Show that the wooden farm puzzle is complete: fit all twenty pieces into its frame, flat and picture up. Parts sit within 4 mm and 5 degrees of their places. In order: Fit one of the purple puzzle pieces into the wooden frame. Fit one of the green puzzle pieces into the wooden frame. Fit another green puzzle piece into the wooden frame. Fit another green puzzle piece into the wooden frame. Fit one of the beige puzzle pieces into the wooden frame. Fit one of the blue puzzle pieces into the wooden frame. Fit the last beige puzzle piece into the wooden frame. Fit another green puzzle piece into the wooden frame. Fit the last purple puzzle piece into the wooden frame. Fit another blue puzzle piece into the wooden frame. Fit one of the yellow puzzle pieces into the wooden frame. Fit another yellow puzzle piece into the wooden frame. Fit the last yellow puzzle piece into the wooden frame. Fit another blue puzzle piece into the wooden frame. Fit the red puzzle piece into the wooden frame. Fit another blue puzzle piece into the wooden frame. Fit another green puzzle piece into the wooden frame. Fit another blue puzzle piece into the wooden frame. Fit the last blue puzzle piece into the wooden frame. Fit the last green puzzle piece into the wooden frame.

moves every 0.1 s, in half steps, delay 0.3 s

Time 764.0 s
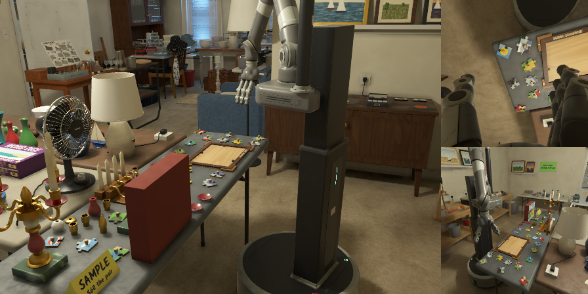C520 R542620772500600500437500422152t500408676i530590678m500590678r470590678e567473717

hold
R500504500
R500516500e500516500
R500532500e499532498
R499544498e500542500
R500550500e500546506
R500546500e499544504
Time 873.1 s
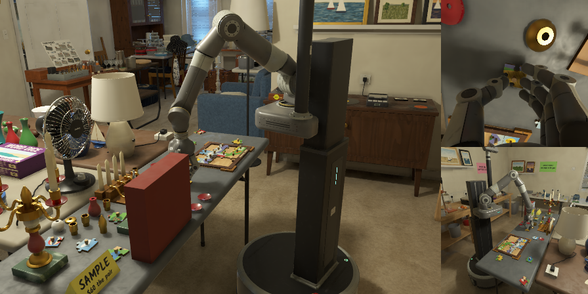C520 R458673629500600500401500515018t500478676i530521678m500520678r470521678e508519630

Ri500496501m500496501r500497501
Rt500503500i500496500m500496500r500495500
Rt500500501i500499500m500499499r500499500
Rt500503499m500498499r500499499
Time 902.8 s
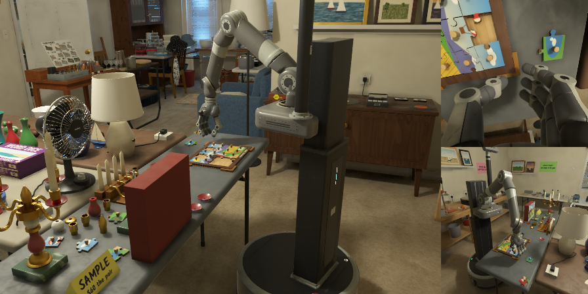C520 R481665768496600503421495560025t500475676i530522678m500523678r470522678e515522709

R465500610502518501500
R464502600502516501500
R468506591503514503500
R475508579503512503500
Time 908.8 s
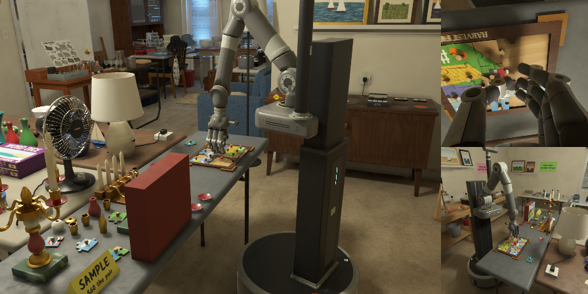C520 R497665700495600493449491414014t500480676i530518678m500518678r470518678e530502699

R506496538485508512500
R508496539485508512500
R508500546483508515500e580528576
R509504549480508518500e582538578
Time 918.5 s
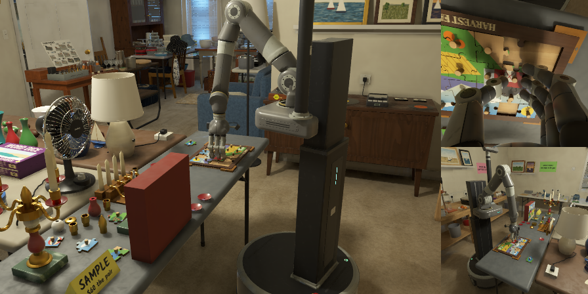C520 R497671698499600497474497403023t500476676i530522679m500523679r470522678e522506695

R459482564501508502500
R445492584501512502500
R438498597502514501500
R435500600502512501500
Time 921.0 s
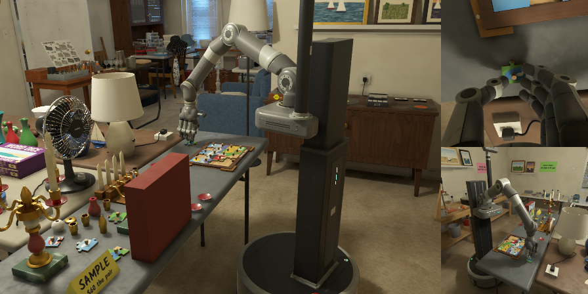C520 R455672762496600503447500415019t500478675i530521678m500521678r470521678e517533721

R500506500t500503501i500495500m500495500
Rt500504500i500495500m500495500r500495500
Rt500501500i500499500m500499500r500499500
Rt500504498i500498499m500498499r500498499
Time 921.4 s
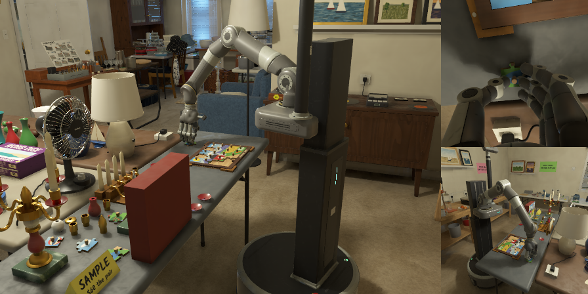C520 R455674762496600503447500415013t500480676i530517678m500517678r470517678e517535722

Ri500498499
hold
Rr500499500
R500496500
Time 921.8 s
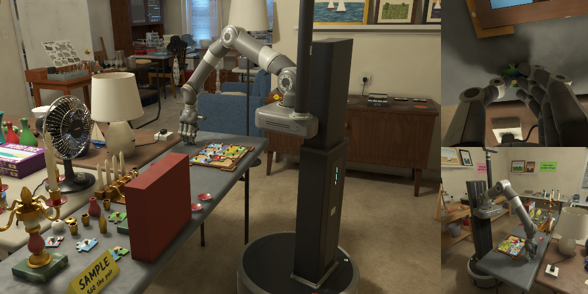C520 R455674762496600503447500415009t500483675i530515677m500515678r470514677e517535722

R500488500t500502500m500498500
R501476498
R503464497500502500500m500497499
R506458490500510500500
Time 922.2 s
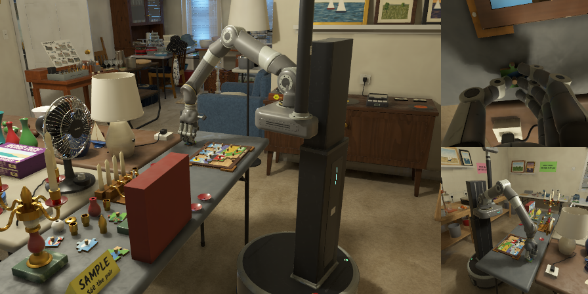C520 R455673762496600503447500415009t500483675i530514677m500515678r470514677e517534722

R513462478500524500500
R522472463500540500500
R530482449500554500500
R534492440499564498500
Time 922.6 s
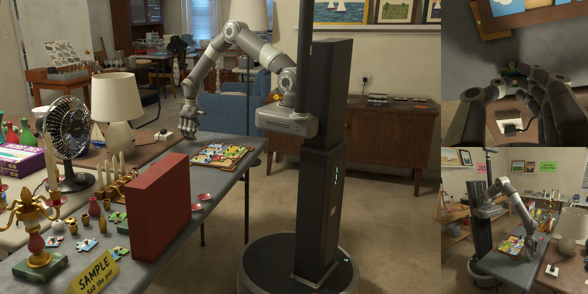C520 R457665759496600503440500420008t500483675i530514677m500515678r470514677e519527718

R537498435499570498500
R538500432500572500500
R540500432500574500500
R541500434499574498500
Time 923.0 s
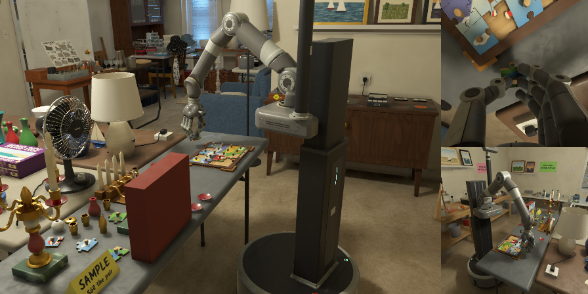C520 R464663746498600505410500457008t500483675i530514677m500515678r470513677e518518707

R539500434498572499500
R539500434498572501500e490480437
R541500434499572498500e489482433
R538498432499572498500
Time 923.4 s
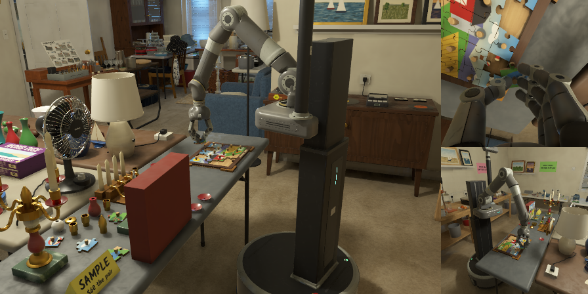C520 R473663731500600505401500513008t500483675i530514677m500515678r470513677e516511693

R538500432499572498500
R539500434500572500500
R539500434500572500500
R541500434499572498500
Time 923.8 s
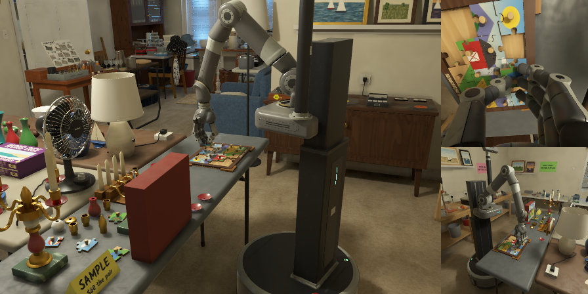C520 R482663716503600504423500564008t500483675i530514677m500515678r470513677e514507679

R541500434499572498500
R540500432498572499500
R539500434498572501500
R539500436500570500500
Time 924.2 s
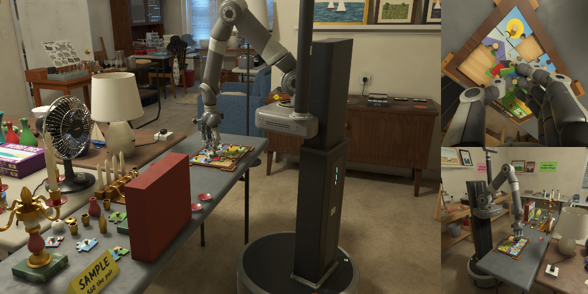C520 R491663701505600502470500595008t500483675i530514677m500515678r470513677e515504668

R538502439499568498500
R533508444499560498500
R526516456500546500500
R517522471500530500500
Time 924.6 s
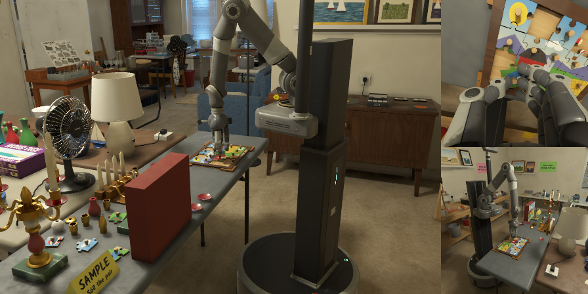C520 R500663687505600499525500597008t500483675i530514677m500515678r470513677e518502658

R509526485498516501500
R505524495498506501500
R502516499
R500508500500500500500
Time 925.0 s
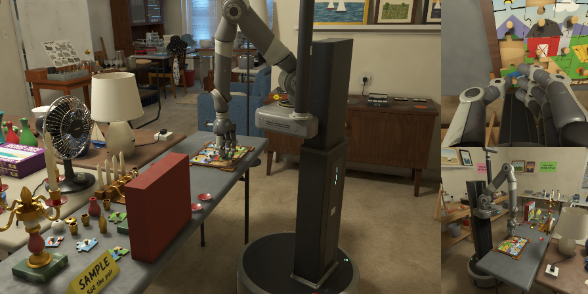C520 R504668680504600497549500587008t500483675i530514677m500515678r470513677e516504658

hold
hold
hold
R500500500504500499500
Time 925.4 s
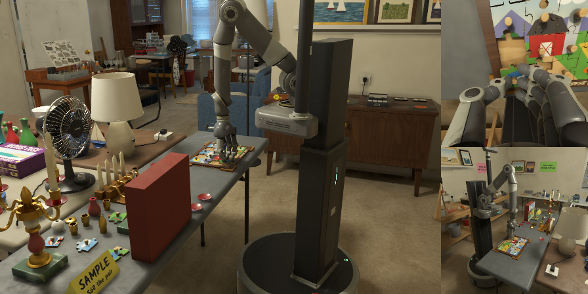C520 R504670680504600497549500587008t500483675i530514677m500515678r470513677e514505660

R499502498507500496500
R499502498505500497500
R498504501
R499506502
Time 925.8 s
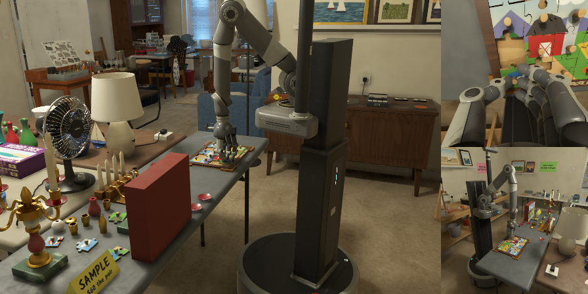C520 R504670680506600500549497587008t500483675i530514677m500515678r470513677e513506656

R500506500
R499508498
R500510500m500497499
R501508502
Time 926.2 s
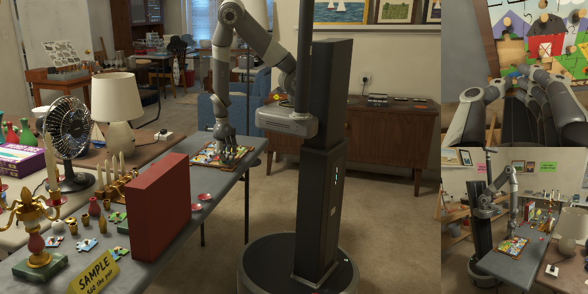C520 R504671680506600501549496587008t500483675i530514677m500515678r470513677e512507655

R500504500
hold
R500500500
hold
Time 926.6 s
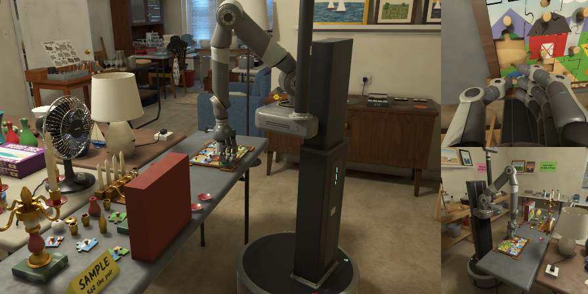C520 R504673680506600501549496587008t500483675i530514677m500515678r470513677e511508657

hold
Rm500498499
Rt500501500m500499500
Rt500499500i500501500m500501500r500501500
Rt500498500i500503500m500502500r500503500
Rt500496500i500504500m500504500r500504500
Rt500495500i500505500m500505500r500505500
Rt500494500i500506500m500505500r500506500
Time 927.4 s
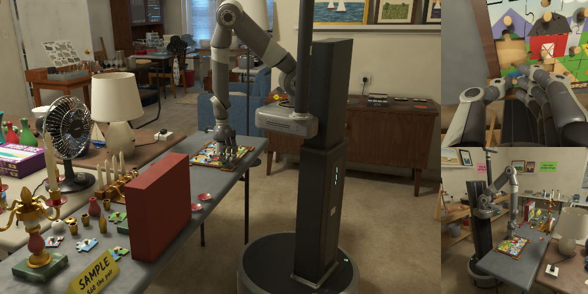C520 R504673680506600501549496587010t500483676i530514677m500516678r470514677e511508657

Ri500505501
Rm500502500r500504501
hold
hold
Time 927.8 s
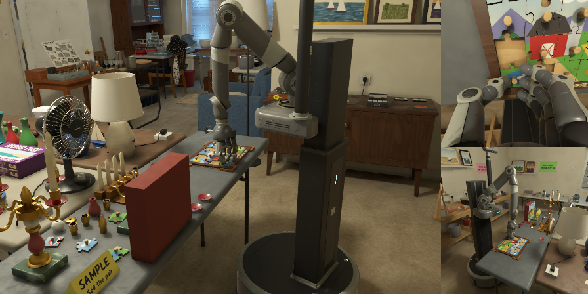C520 R504673680506600501549496587020t500478676i530520677m500521678r470520677e511508657

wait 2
R500494500
R500484500
R500470500
R498456501
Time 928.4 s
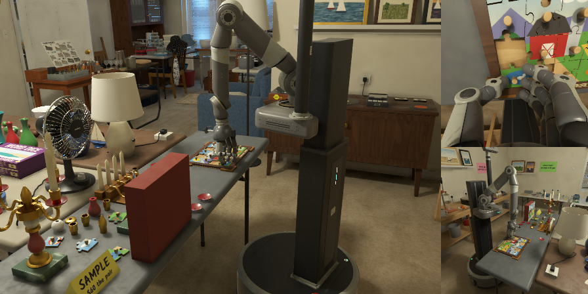C520 R504673680506600501549496587023t500476676i530522678m500522678r470522678e511508657

R492436502
R486420504
R479404506
R471392508e583454460
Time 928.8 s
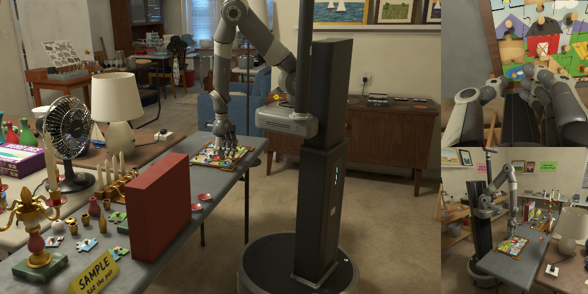C520 R503662680506600500549497587023t500476676i530522678m500522678r470522678e519501649

R467386509
R467384509
R466382511
R466386511
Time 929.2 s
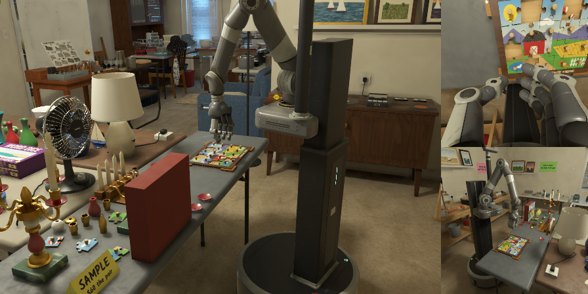C520 R497639681505600500549497587023t500476676i530522678m500522678r470522678e538491642

R469396508
R473412507
R481436505
R488460503
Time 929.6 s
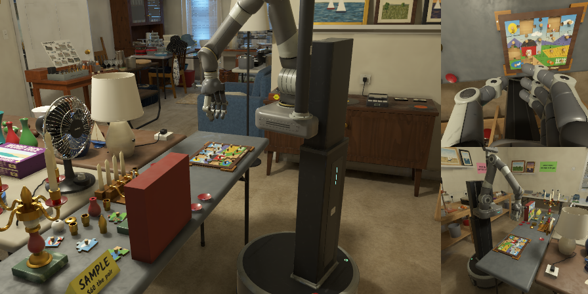C520 R490614683505600500549497587023t500476676i530522678m500522678r470522678e556483648

R494482502
hold
R498500501
hold
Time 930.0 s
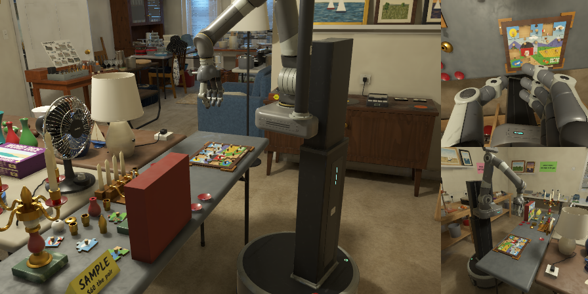C520 R487604684506600501549497587023t500476676i530522678m500522678r470522678e560482652

hold
B500500503
B500500508
B500500513
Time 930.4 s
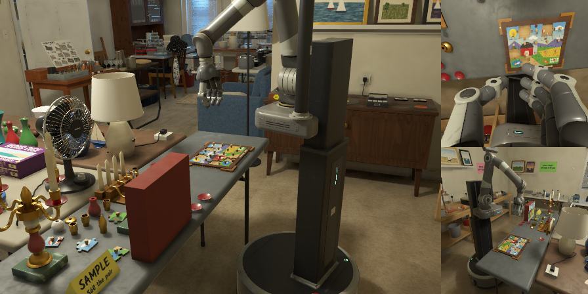C520 R487604684506600501549496587023t500476676i530522678m500522678r470522678e560482651

B500500518
B500500524
B500500529
B500500534
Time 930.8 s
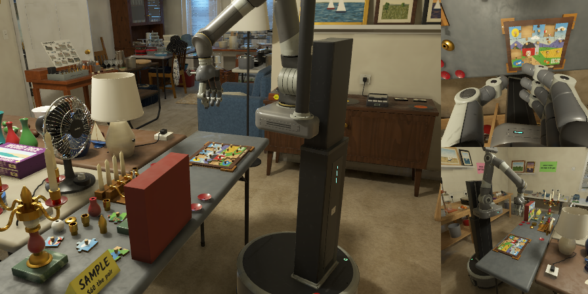C520 R486604680506600501546496589023t500476676i530522678m500522678r470522678e560482650

B500500539
B500500544
R499500498 B500500548
B500500552
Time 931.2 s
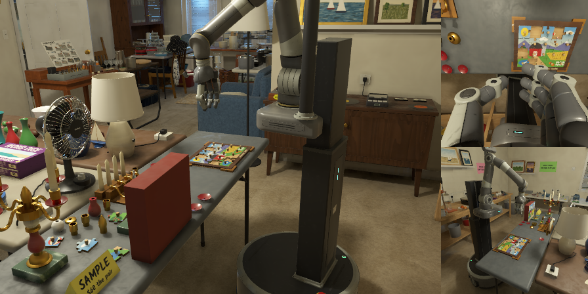C520 R484604669506600501537496593023t500476676i530522678m500522678r470522678e560482647

B500500556
B500500560
B500500564
B500500567
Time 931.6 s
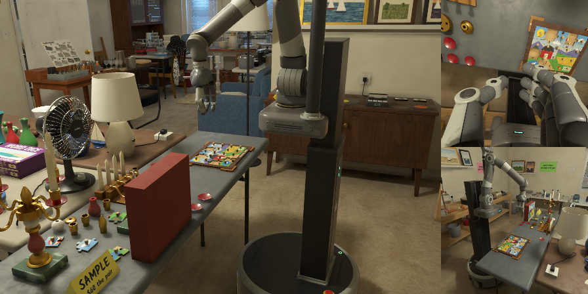C520 R482604651506600502521496598023t500476676i530522678m500522678r470522678e561482642

R502498499 B500500570
B500500573
B500500575
B500500578
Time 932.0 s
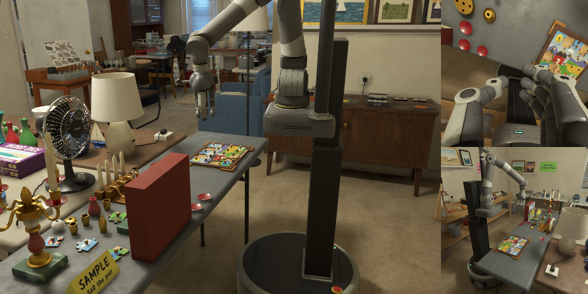C520 R484604629505600504501496600023t500476676i530522678m500522678r470522678e564482636

B500500580
R500500500 B500500581
B500500582
B500500583
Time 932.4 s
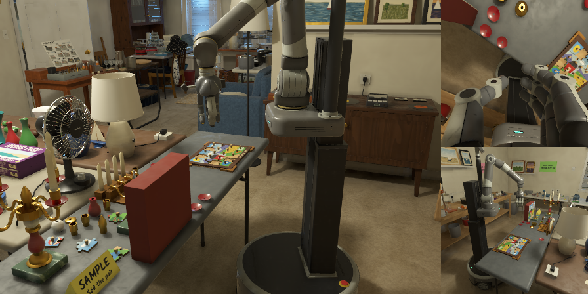C520 R493604604504600505477496597023t500476676i530522678m500522678r470522678e568482630

B500500584
B500500584
B500500584
B500500583
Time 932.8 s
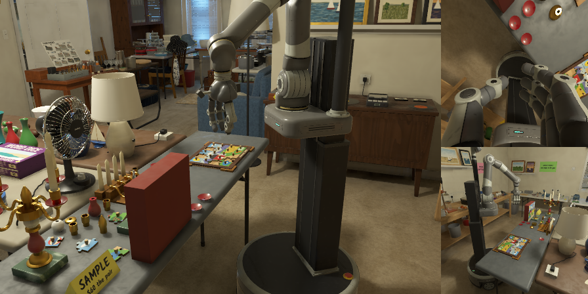C520 R508604580503600506453496588023t500476676i530522678m500522678r470522678e574482625

B500500582
B500500581
B500500580
B500500578
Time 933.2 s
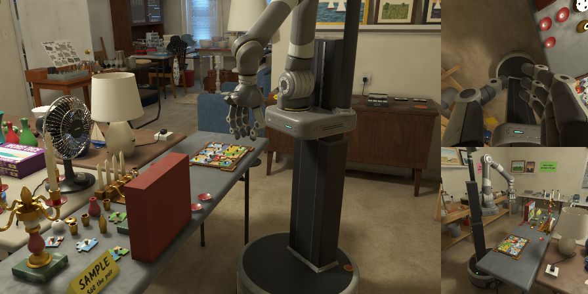C520 R529604561501600506432496573023t500476676i530522678m500522678r470522678e582482621

B500500575
B500500573
B500500570
B500500567
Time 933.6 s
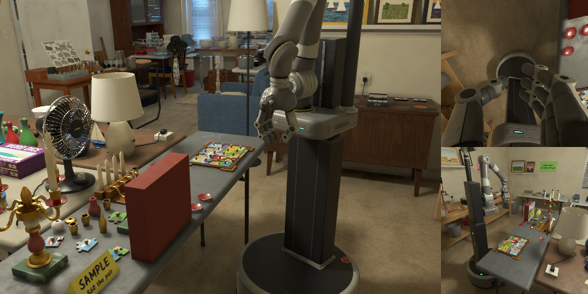C520 R553604549500600506416496554023t500476676i530522678m500522678r470522678e589482620

B500500564
B500500560
B500500556
B500500552
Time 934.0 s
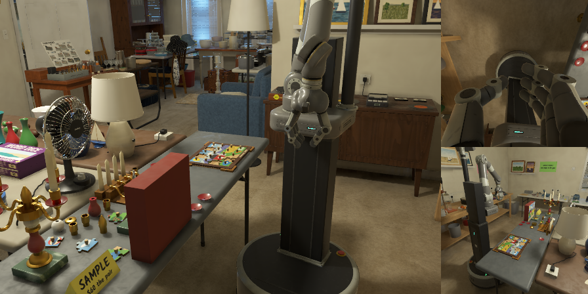C520 R575604543498600506407496535023t500476676i530522678m500522678r470522678e596482620

B500500548
B500500543
R498500501 B500500538
B500500533
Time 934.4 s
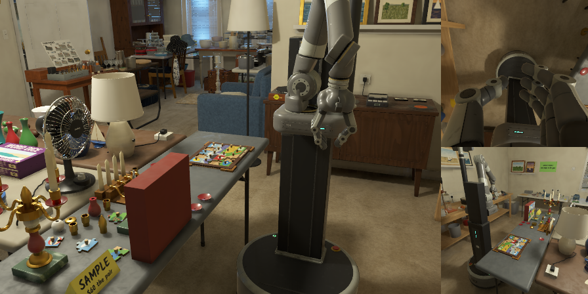C520 R593604542497600506402496520023t500476676i530522678m500522678r470522678e601482621

B500500528
B500500524
B500500518
R498500499 B500500513
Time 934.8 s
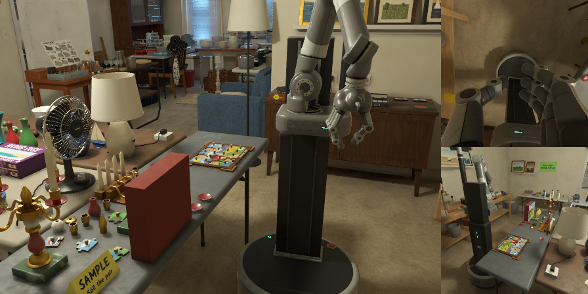C520 R604604543497600505400496509023t500476676i530522678m500522678r470522678e603482623

B500500507
hold
B503500494
B507500485
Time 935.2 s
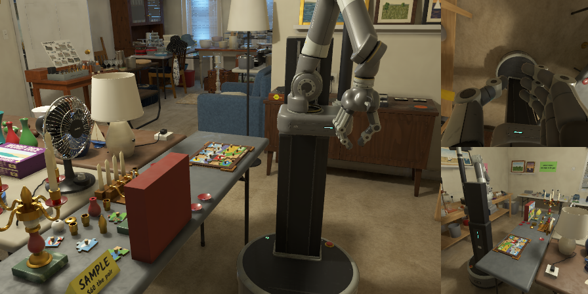C520 R609604544497600505400496505023t500476676i530522678m500522678r470522678e605482623

B511500476
R498500499500500500500 B515500468
B519500460
B523499452
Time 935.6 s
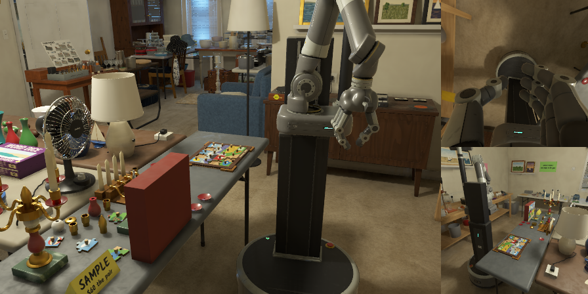C520 R604604540497600505400496509023t500476676i530522678m500522678r470522678e603482620

B527499444
B530499440
R498500501 B532498434
B534498428
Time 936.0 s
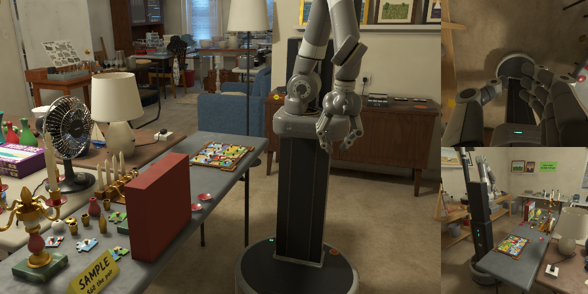C520 R585604530497600506403496523023t500476676i530522678m500522678r470522678e595482609

B536498426
B538498423
B539497420
R498500501 B539497418
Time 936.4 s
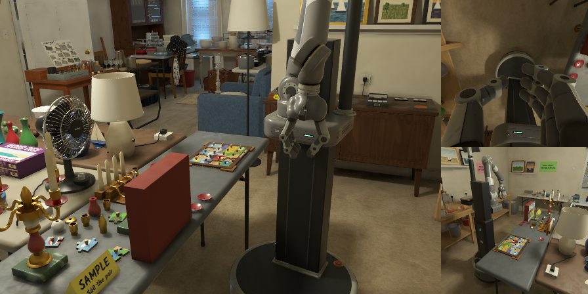C520 R554604520499600506410496543023t500476676i530522678m500522678r470522678e582482595

B538497420
B538497422
B537497424
B536497427
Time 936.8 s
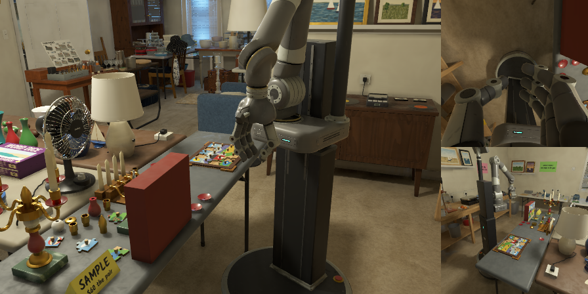C520 R517604517500600506423496564023t500476676i530522678m500522678r470522678e562482582

B534497431
B532498437
B529498444
R502500499 B526498448
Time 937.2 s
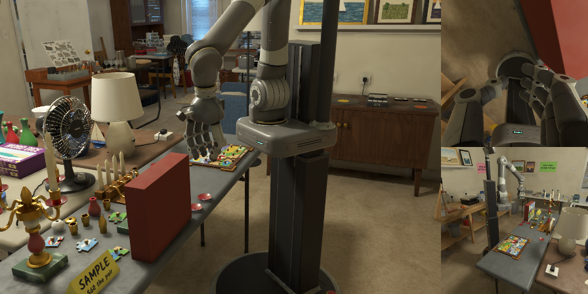C520 R483604522502600506440496580023t500476676i530522678m500522678r470522678e542482575

B522499455
B518499464
B514499471
B510499479
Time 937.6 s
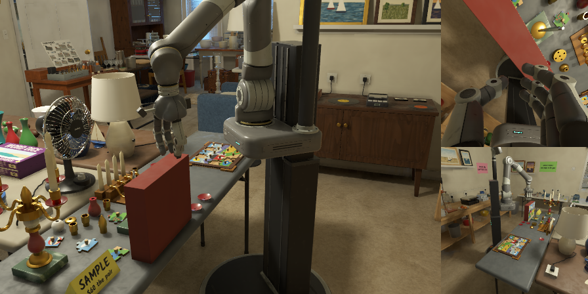C520 R460604530503600506454496589023t500476676i530522678m500522678r470522678e527482573

B506499488
R504498499
hold
hold
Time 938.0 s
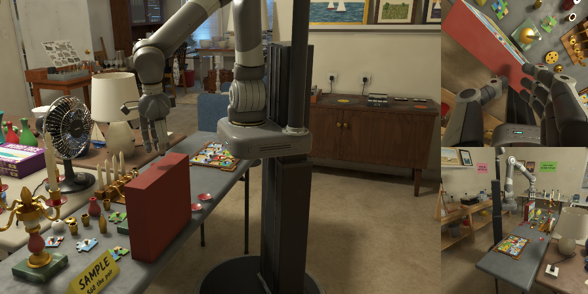C520 R451604535503600505460496592023t500476676i530522678m500522678r470522678e520482573

hold
R495502503500492500500 B500500500
R487504507500482500500
R476508512498468501500
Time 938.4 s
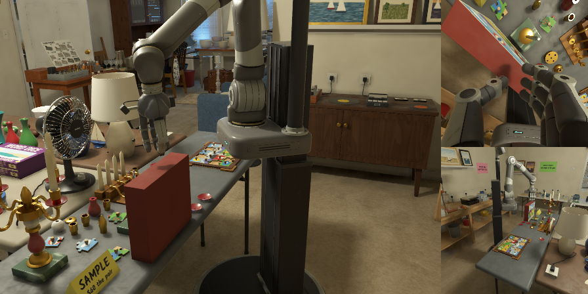C520 R451604535503600505460496592023t500476676i530522678m500522678r470522678e520482574

R465512517498452501500
R457516524498440501500
R453518525498434501500
R451520525498430501500
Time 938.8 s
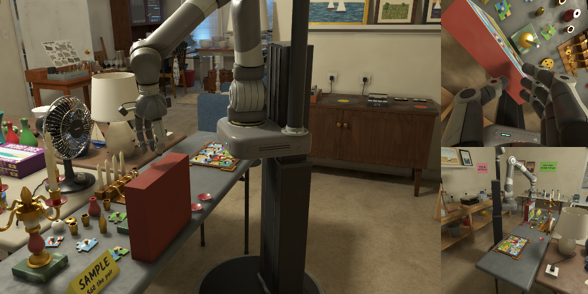C520 R446606537502600505439497579023t500476676i530522678m500522678r470522678e519483571

R451522525498430501500
R449524528498430501500
R449526528498430501500
R451528527498430501500
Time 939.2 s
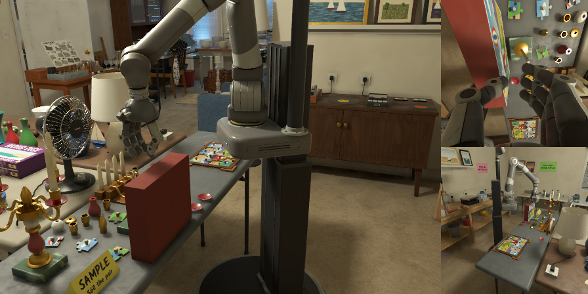C520 R435610543500600504407498537023t500476676i530522678m500522678r470522678e512485566

R451530525498430501500
R451538527498430499500
R449550528498430499500e440524485
R449568528498430501500e430532483
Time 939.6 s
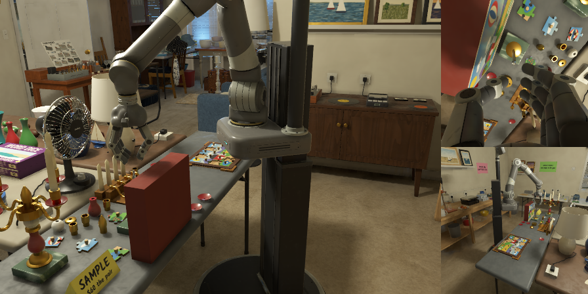C520 R424617549498600502401499484023t500476676i530522678m500522678r470522678e502488563

R451584525498430501500
R451596525498430501500
R453602525500434500500
R462598522500446500500
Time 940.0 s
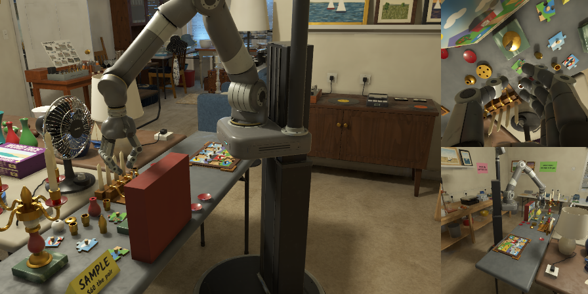C520 R413632554500600501424500435023t500476676i530522678m500522678r470522678e485495559

R471590516498458501500
R482578509499474502500
R491566504499488502500
R498554501
